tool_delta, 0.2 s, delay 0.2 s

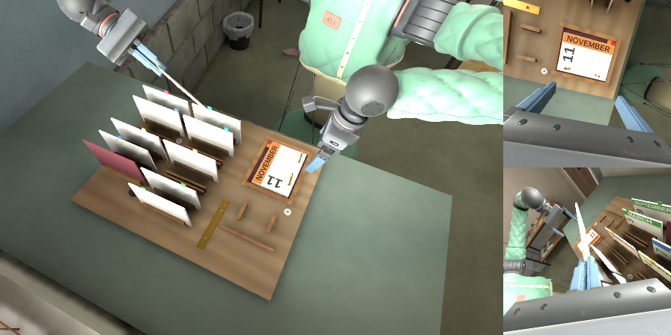R -198 436 533, 76 49 -43, -65 46 -61, 3. L 174 551 400, -22 97 10, 41 0 91, 110. Base. Camera 1530, 2 85 53, 100 -2 0

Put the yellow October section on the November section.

R493468560502521531497 L500500500
